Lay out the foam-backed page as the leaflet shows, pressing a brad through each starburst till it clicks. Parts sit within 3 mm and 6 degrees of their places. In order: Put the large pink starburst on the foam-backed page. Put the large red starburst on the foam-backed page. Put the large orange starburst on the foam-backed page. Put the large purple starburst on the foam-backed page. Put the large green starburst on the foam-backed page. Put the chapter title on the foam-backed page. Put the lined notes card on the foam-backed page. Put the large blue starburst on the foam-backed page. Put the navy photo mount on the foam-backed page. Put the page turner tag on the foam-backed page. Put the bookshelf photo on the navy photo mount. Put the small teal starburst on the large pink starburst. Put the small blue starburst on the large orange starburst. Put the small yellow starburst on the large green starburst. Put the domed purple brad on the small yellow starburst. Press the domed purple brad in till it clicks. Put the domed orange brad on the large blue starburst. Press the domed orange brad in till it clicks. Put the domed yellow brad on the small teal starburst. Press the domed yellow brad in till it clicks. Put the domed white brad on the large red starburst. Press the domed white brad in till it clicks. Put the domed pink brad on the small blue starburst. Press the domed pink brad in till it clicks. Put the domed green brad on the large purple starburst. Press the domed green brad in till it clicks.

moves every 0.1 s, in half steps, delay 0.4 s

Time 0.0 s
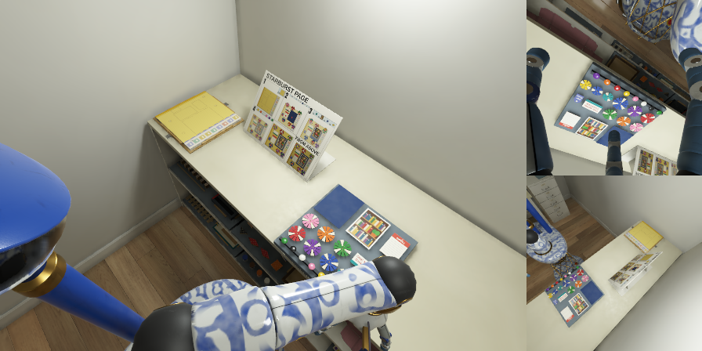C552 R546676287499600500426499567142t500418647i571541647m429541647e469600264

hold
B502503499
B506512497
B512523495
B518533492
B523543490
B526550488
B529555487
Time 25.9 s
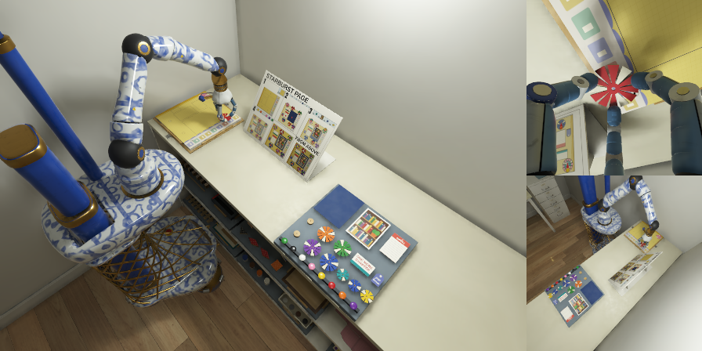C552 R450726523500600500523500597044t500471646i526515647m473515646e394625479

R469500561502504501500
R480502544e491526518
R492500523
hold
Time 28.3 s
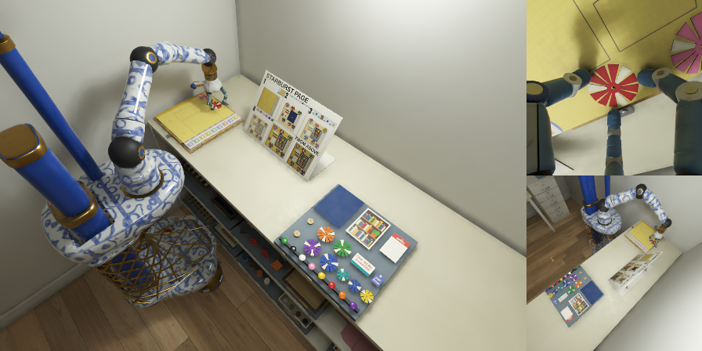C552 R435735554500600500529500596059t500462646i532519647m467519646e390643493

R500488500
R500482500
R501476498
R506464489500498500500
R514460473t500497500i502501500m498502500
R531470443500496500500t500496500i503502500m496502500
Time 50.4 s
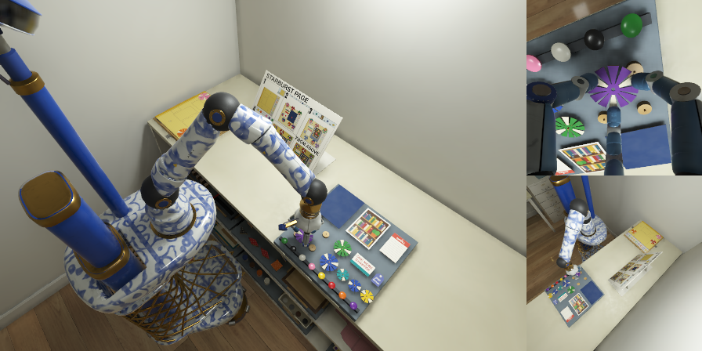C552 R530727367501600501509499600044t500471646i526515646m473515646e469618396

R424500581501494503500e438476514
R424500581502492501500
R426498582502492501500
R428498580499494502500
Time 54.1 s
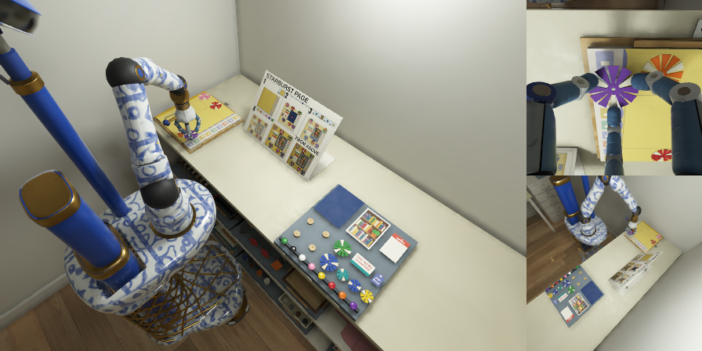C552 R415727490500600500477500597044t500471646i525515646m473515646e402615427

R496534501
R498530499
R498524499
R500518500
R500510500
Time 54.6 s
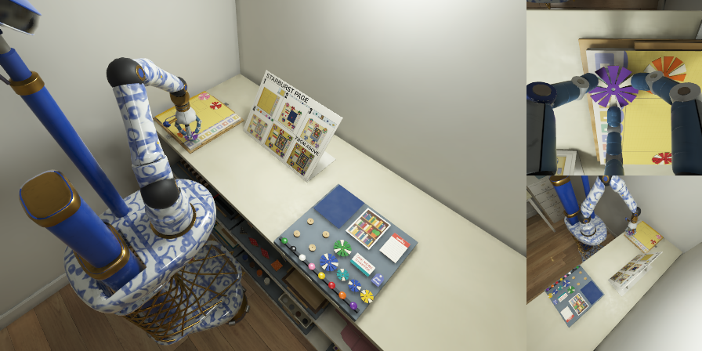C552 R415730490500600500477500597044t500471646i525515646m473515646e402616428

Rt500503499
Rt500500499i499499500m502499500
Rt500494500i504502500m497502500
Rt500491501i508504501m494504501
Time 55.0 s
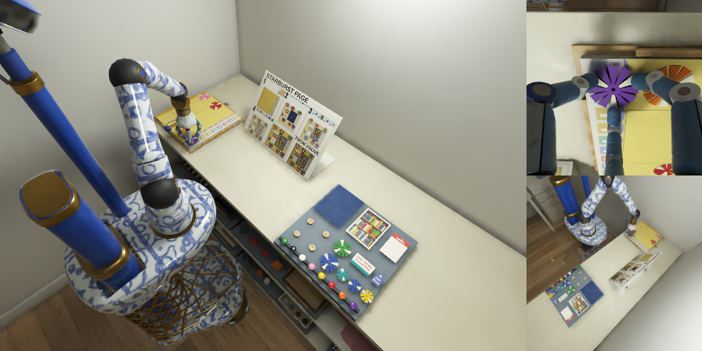C552 R414735490500600500477500597044t500471646i525515646m473515646e402618431

Rt500491501i509505500m492505500
Rm495503501
Ri502501500m498501500
hold
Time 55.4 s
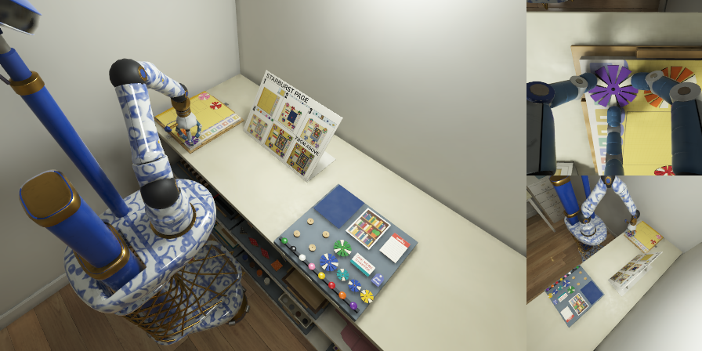C552 R414736490500600500477500597045t500470645i526515646m473515646e402618431

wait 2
R500494500
R500488500
R500482500
R503476499
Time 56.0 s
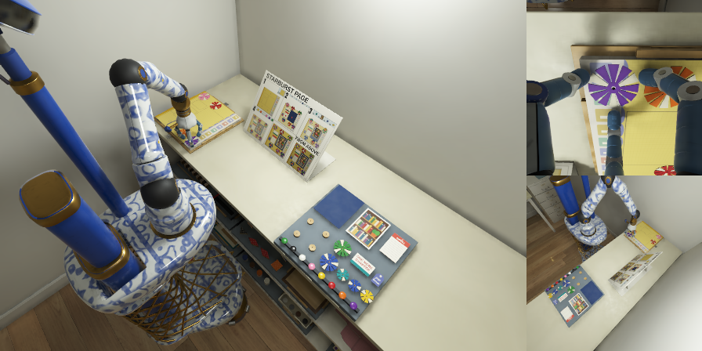C552 R414736490500600500477500597062t500461646i534519646m467519647e402618431

R509468493500502500500
R519464482t500497500i503502500m497502500
R544474461500502500500t500496500i504502500m496502500
R568488442498504499500
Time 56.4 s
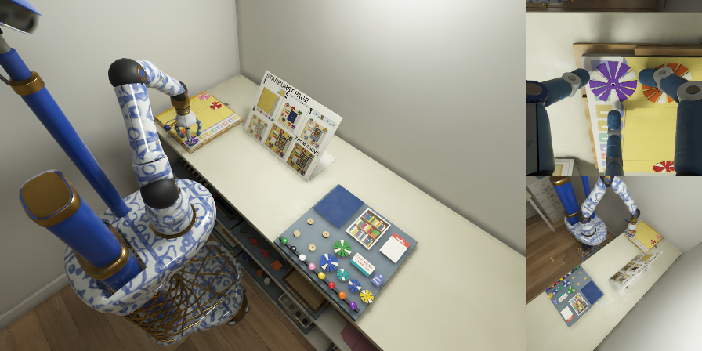C552 R414733490500600500477500597062t500461646i533519646m467519647e402617430

R581496429498506499500e531476467
R582498427500506500500e531478469
R580498425500506500500e533480467
R582498427498506499500
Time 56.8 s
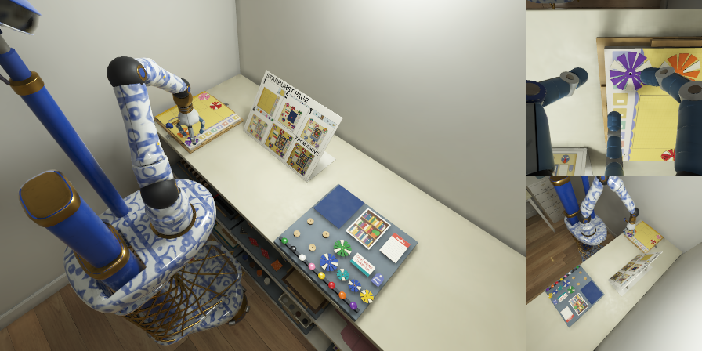C552 R421727485500600501478499598067t500458646i536521646m464521647e405613425

R582500427498506499500
R581500429498506499500
R582500427498506499500
R581498429498504499500
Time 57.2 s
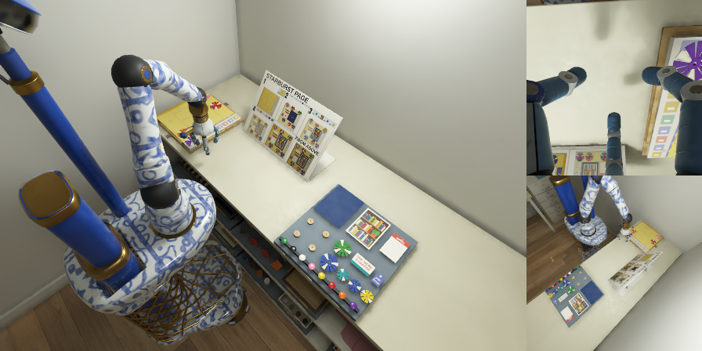C552 R438727469500600501483499598070t500457646i537521646m463521647e412607417

R580498427498506499500
R582500427498506499500
R582500427498506499500e527500495
R581500429498506499500
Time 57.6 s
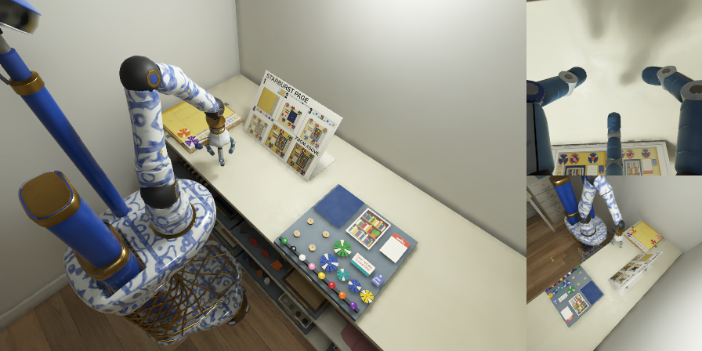C552 R456727454499600501487499599070t500457646i537521646m463521647e420605411

R582500427499506497500
R583500428499506497500
R583500428498506499500
R581500429498506499500
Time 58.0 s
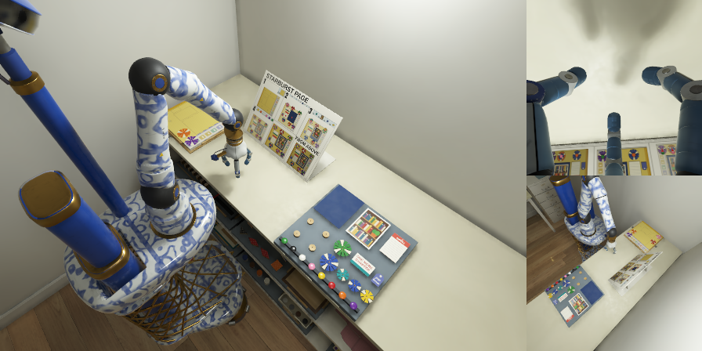C552 R473726438499600501491499600070t500457646i537521646m463521647e427604408

R582500427498506499500
R582500427498506499500e549518507
R583500428499506497500e551522506
R583500430499506497500e555522501
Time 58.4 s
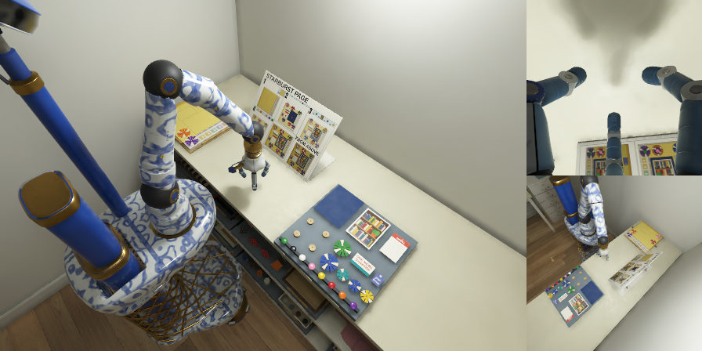C552 R490726423499600501495499600070t500457646i537521646m463521647e435605407

R581500429e559524496
R582500427500506500500e562528493
R582500427501506498500
R582500427499506497500
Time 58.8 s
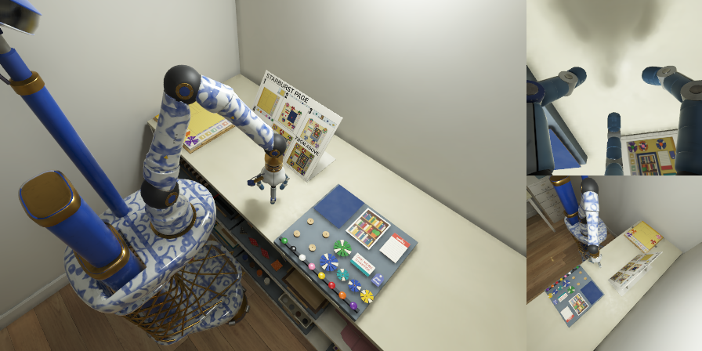C552 R508726408499600500499500600070t500457646i537521646m463521647e446609408

R582500427499506497500
R581500429501506498500
R582500427501506498500
R582500427498506499500e563552472
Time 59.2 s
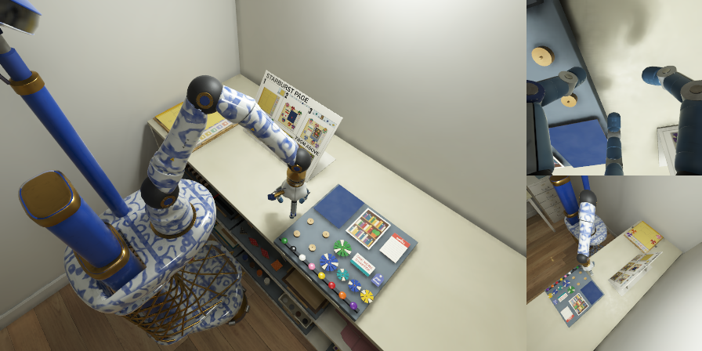C552 R523726394499600500502500600070t500457646i537521646m463521647e460615406

R582500427499506497500e563556467
R583502428501506498500
R575500434501506498500
R568500442499506497500
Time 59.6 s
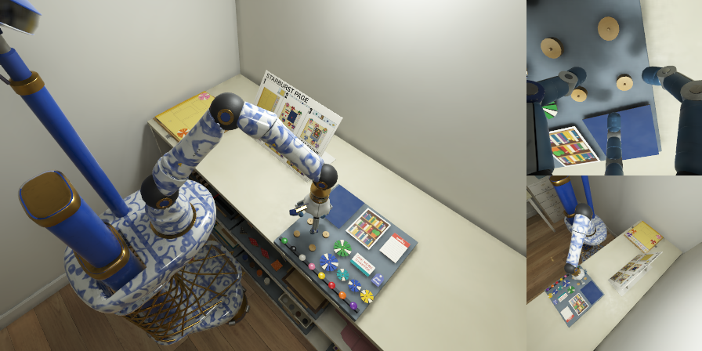C552 R542726377499600500507500600070t500457646i537521646m463521647e474623400

R552500455
R537500469501502498500
R518500485
R506500496
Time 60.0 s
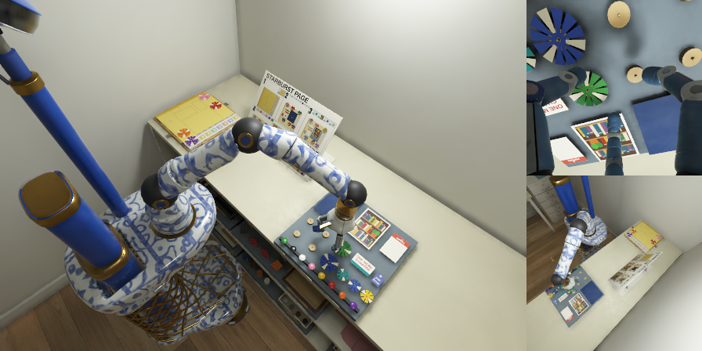C552 R559726362498600500511500599070t500457646i537521646m463521647e487636391

hold
hold
R499516502501500498500
R499530504501500496500
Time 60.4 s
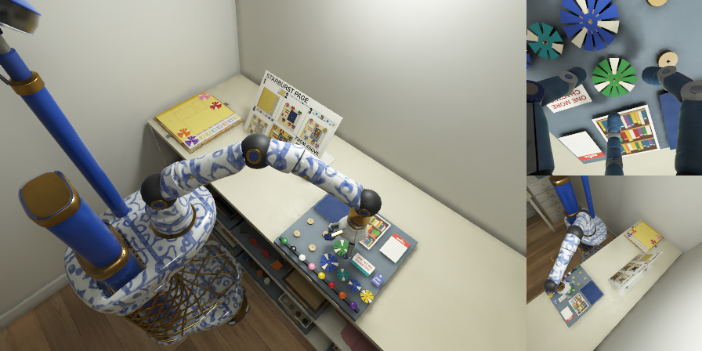C552 R565726356499600500512500599070t500457646i537521646m463521647e492644384

R497532501
R498522499
R500512500
hold
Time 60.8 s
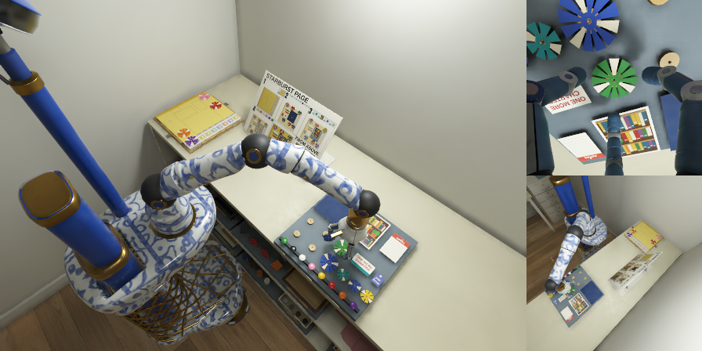C552 R565729357500600500512500599070t500457646i537521646m463521647e492644384

hold
Rt500503500i498499500m502499500
Rt500508500i493496500m507496500
Rt500512500i490494500m510494500
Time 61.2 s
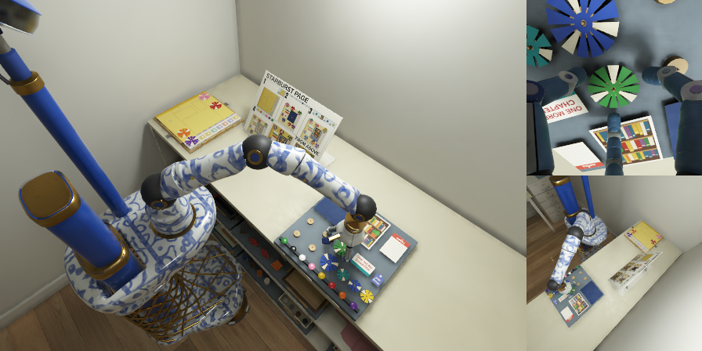C552 R565733357501600501512499599070t500457646i537521646m463521647e493645384

Rt500512500i490494500m510494500
Rt500507500
Rt500504499i495497499m505497499
Rt500505499i493496498m507496498
Rt500504499i494497498
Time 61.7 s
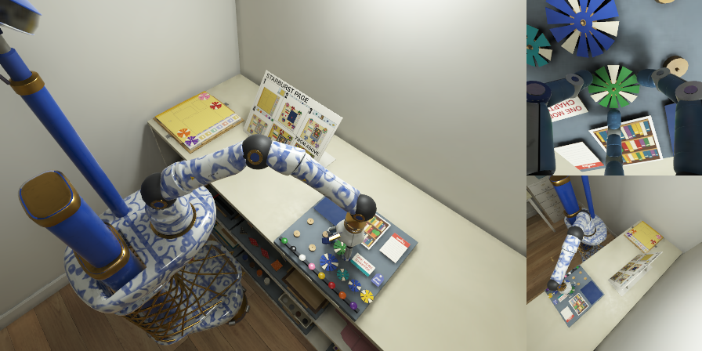C552 R565733357501600500512499599053t500466647i530517647m470517647e493645385

Rm506497498
hold
R500500500
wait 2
R500496500
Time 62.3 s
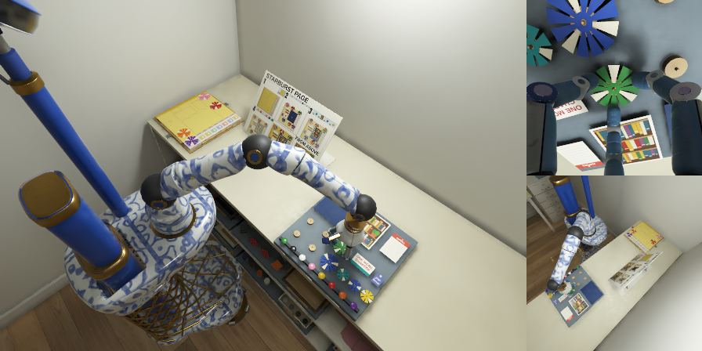C552 R565732357501600500512499599044t500471646i527515646m473515647e493645385

R500490500
R500482500
R497476501
R490474516
R479476535500504500500e480472533
R463484561500508500500e468460552
R450492580500510500500e459452562
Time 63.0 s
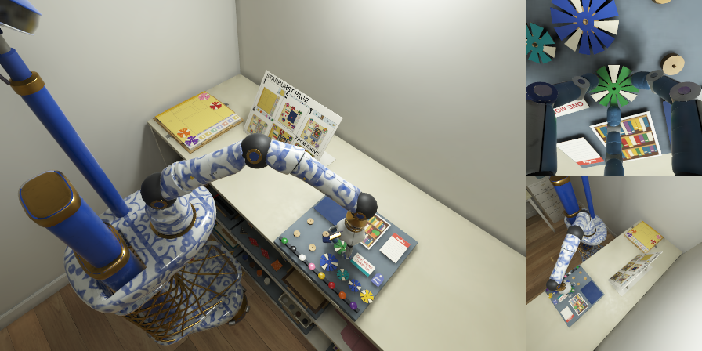C552 R565730357501600500512500599044t500471646i527515646m473515646e492644385

R441494591499510502500
R441494593499510502500
R441496593499510502500
R440496595499510502500
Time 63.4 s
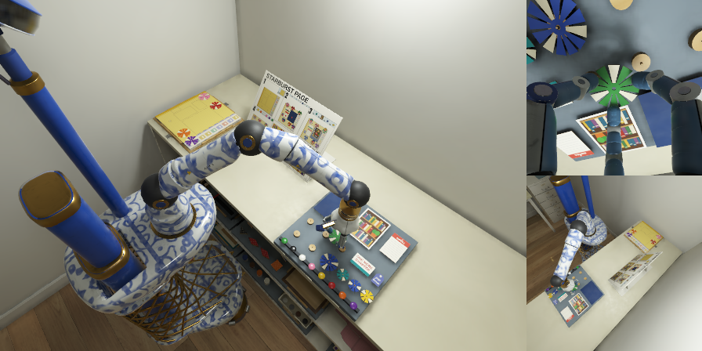C552 R560726366502600501516499599044t500471646i527515646m473515646e488638391

R441494593499510502500e447472551
R441494593501510503500e446476549
R443496594501510503500
R443496592499510502500
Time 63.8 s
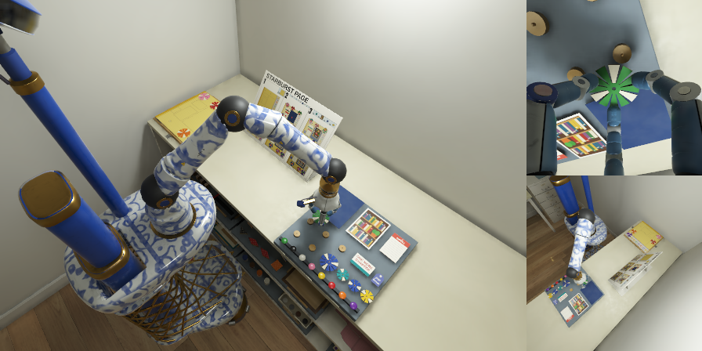C552 R549725383502600500523499597044t500471646i527515646m473515646e477628403

R443494594499510502500
R441496593500512500500
R441496591502512501500
R443496592501510503500e450494533
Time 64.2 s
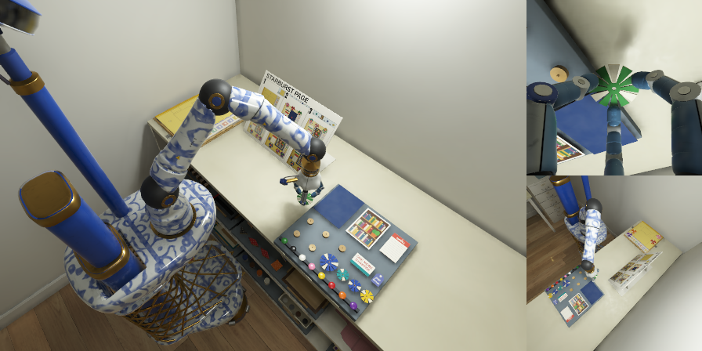C552 R535724405501600500531499595044t500471646i527515646m473515646e465622413

R443494594499510502500e451498535
R443496594500510500500e452498532
R441496591502510501500e454498528
R441496593502510501500
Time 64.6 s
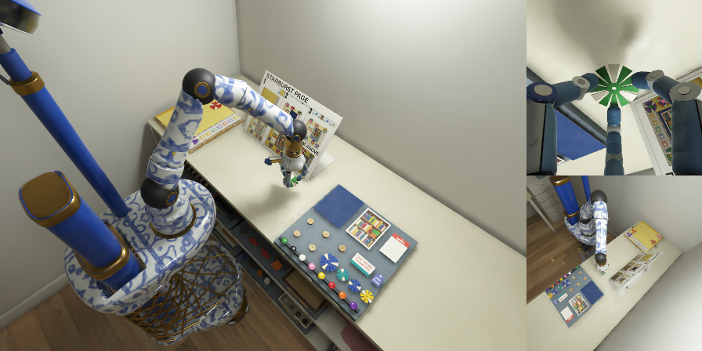C552 R522723425501600500539499592044t500471646i527515646m473515646e454618420

R443496594500510500500
R443496592500510500500
R443496592502510501500
R443496594502510501500e461516531
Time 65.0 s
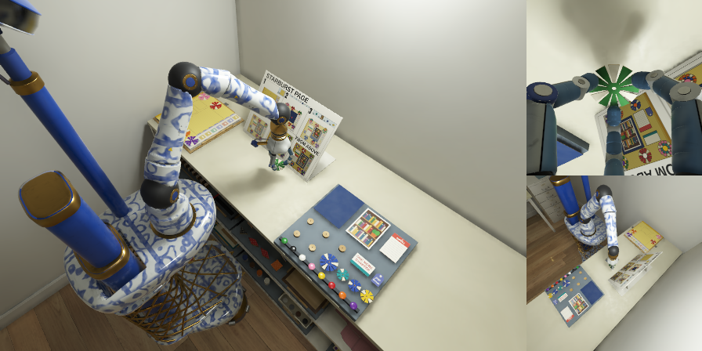C552 R510722445501600500546500589044t500471646i527515646m473515646e443618427

R443496594501512503500e462522533
R443498592502512501500
R443498592502510501500
R443496594502510501500
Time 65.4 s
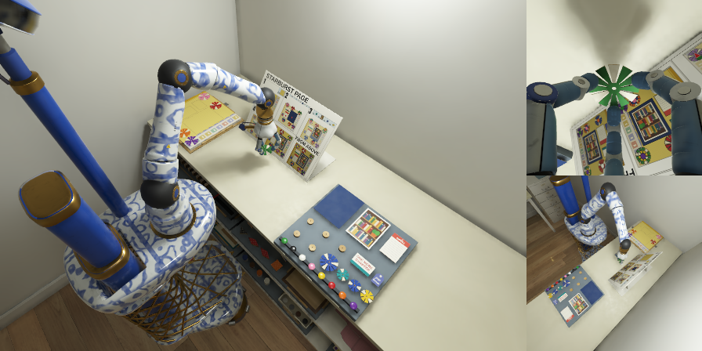C552 R498721465501600500552500585044t500471646i527515646m473515646e435619432

R442496596502510501500
R443498594500510500500
R445502593500512500500e476544538
R443506594502512501500e479548539
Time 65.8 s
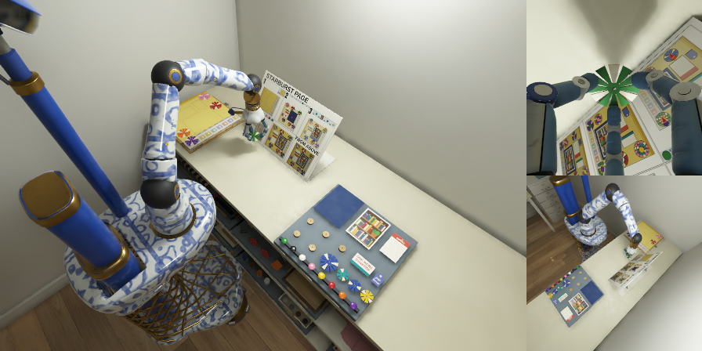C552 R487721482501600500558500581044t500471646i527515646m473515646e427624439

R443510592502510501500e487552536
R445514593504510501500e493558536
R450522586502510501500
R456524574502508501500
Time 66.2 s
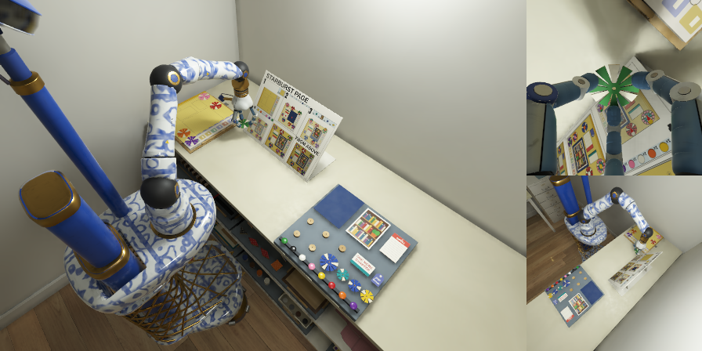C552 R473721505501600499566501575044t500471646i527515646m473515646e422632447

R469520557502506501500
R479514541504504501500
R491508520
R498502506502502501500
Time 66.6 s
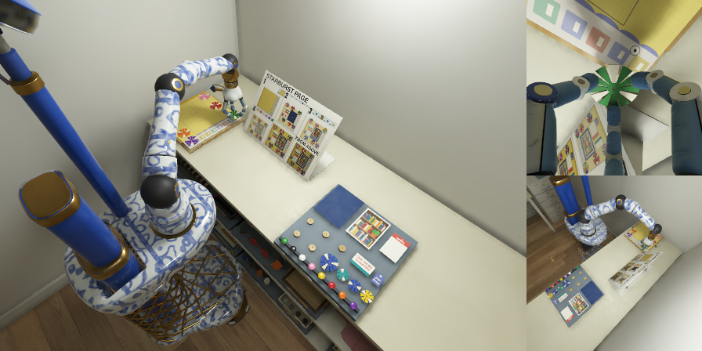C552 R461724523500600498571501571044t500471646i527515646m473515646e420645455

hold
hold
R500512500503498499500
R498526499
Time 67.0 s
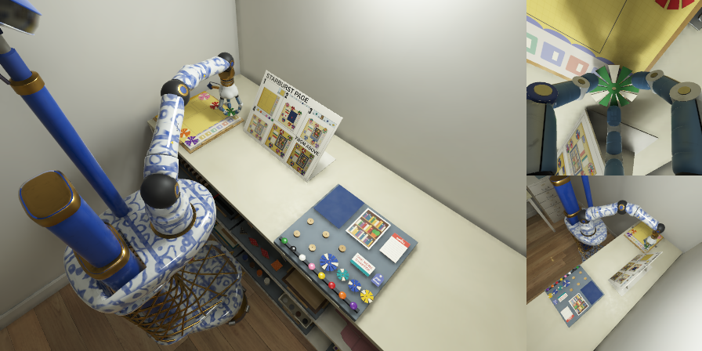C552 R457727530500600499573501569044t500471646i527515646m473515646e422653458

R499532497
R501528498
R501522498
R500516500
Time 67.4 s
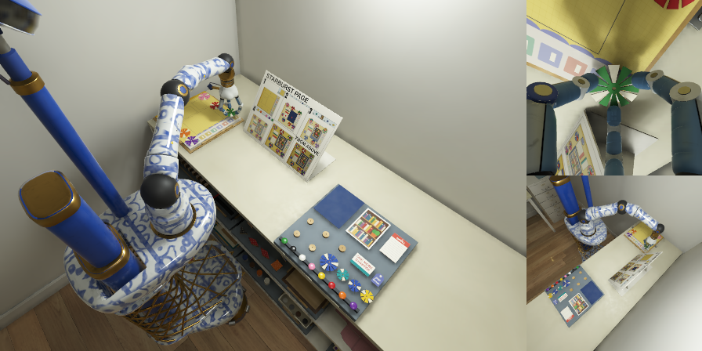C552 R457729530500600500573500569044t500471646i527515646m473515646e422653458

R500510500
Rt500503499
Rt500500499i497499499m503499499
Rt500494500i503502500m497502500
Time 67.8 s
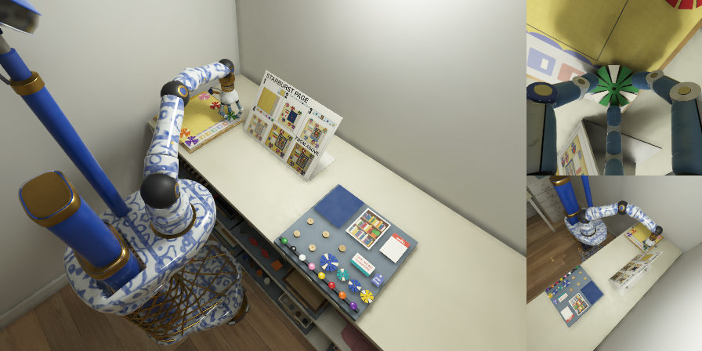C552 R457734530500600500572499569044t500471646i527515646m473515646e421655459

Rt500490500i507504500m493504500
Rt500490500i507505500m492505500
Rt500494500i506504500
Ri502502500m498502500
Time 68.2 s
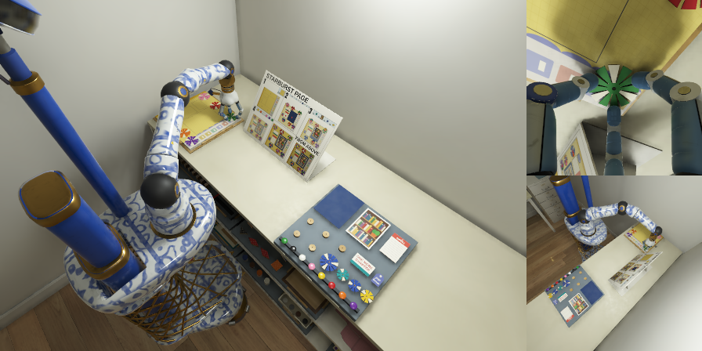C552 R457735530500600500572499569044t500471646i527515646m473515646e421655459

hold
hold
hold
R500496500
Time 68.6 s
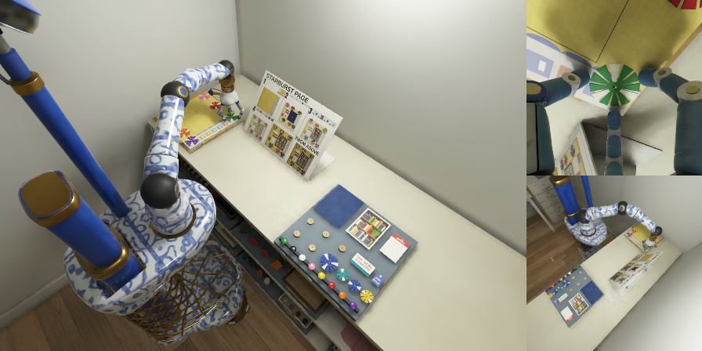C552 R457735530500600500572499569063t500461646i534520646m466520646e421655459

R500490500
R500482500
R501474498
R502458494
R507442488500498500500t500497500i503501500m497501500
R519430466499494502500t500493500i506503500m494503500
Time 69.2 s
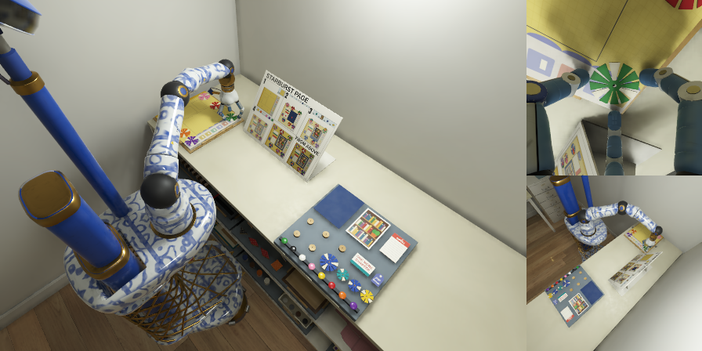C552 R457734530500600501572499569063t500461646i534520646m466520646e421655459

R533430444499488502500e493434468
R546448421500484500500
R552472410498484499500
R557490402498484499500
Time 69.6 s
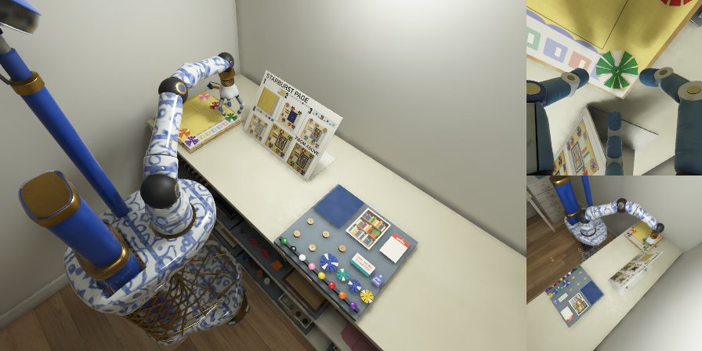C552 R458724528500600501572499570065t500459646i535520646m465520646e421650457

R558498400498482499500
R558504398498482499500
R558506400496482499500e517464466
R557508402496482499500e520470469
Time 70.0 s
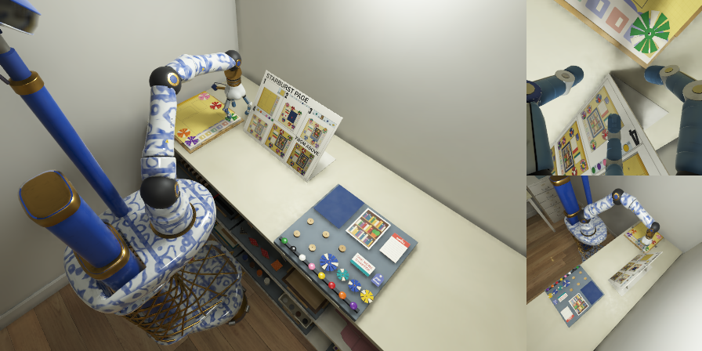C552 R467715512500600501564499577075t500454646i539523646m461523646e420635449

R557506402498482499500e524472468
R558506400497482501500
R556508403497482501500
R556508403498482499500
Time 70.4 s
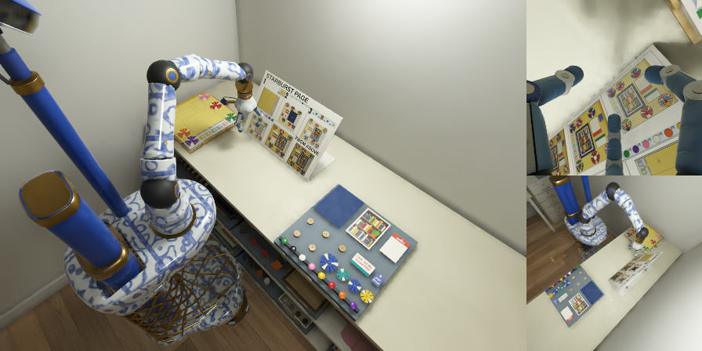C552 R480716491500600501553499585076t500454646i540523646m461523646e423625440

R557508402498484499500
R557506402498484499500
R558506404498482499500e537492475
R556508403498482499500e538496478
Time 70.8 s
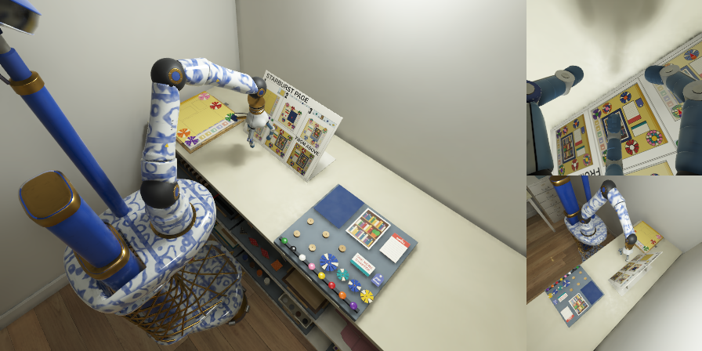C552 R490717473499600501543499590076t500454646i540523646m461523646e430619433

R557508402498482499500e541498474
R557506402500484500500e544500473
R557508402500484500500
R556508403498482499500
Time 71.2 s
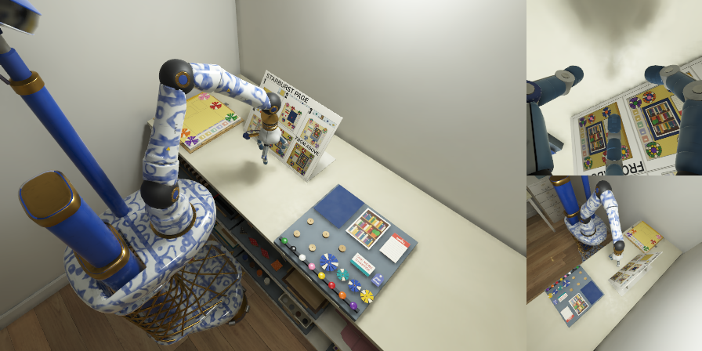C552 R504719450499600501529500596076t500454646i540523646m461523646e438616426

R557508406498482499500
R558508404498484499500
R557508402500484500500
R557508402500482500500e553518470
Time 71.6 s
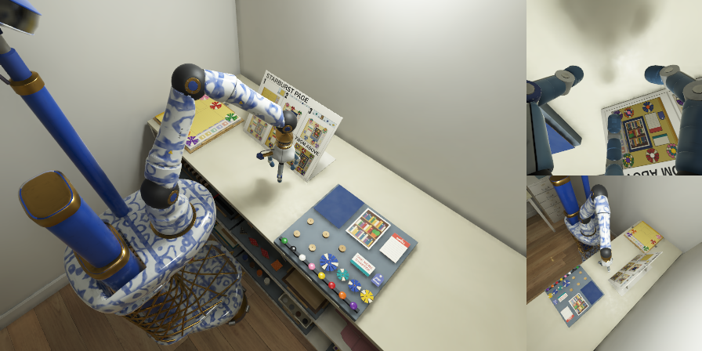C552 R517721429499600501517499599076t500454646i540523646m461523646e447615420

R558506404500482500500
R558508404498482499500
R556508403499484497500
R559508402499484497500
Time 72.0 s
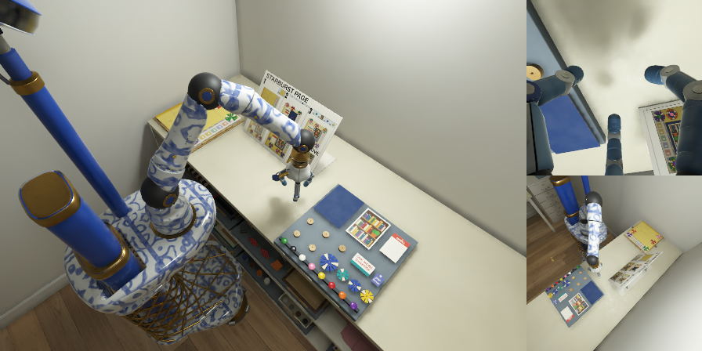C552 R527723411499600500506500600076t500454646i540523646m461523646e459618413

R558508404501484498500
R554508409500484500500e551536454
R546508419501486498500e542536460
R537506439499488497500
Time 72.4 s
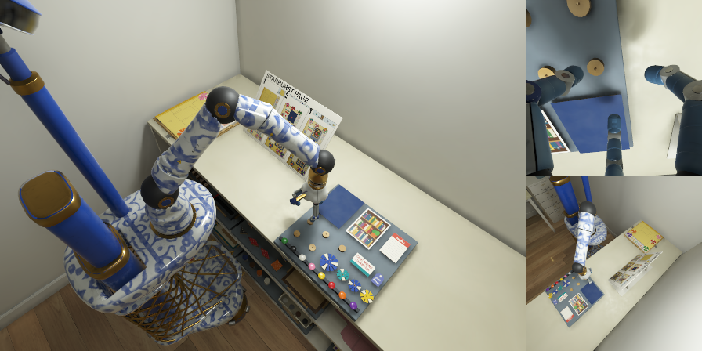C552 R541724388499600500491500600076t500454646i540523646m461523646e471623405

R527504455499492497500
R513500477
hold
R500498500
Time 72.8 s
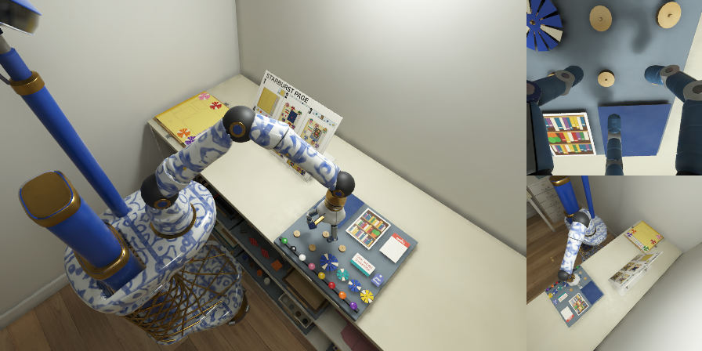C552 R552726370499600500480500598076t500454646i540523646m461523646e482630395

R500500500500500500500
R500500500
B500499500
B500493500
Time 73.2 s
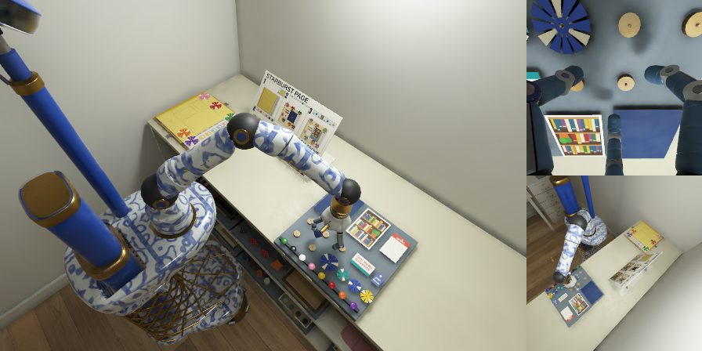C552 R554726365500600500477500597076t500454646i540523646m461523646e484633391

B500483500
B499471500
B499462500
B499456500
